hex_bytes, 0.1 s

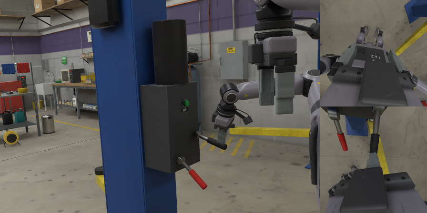R 220 325 1221, -10 92 39, 49 -30 82, 0. L 214 96 609, 0 100 0, 3 0 100, 94. Camera 1401, -1 15 99, 100 6 0

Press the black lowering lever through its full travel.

800800800800800800F25800800800800800800000
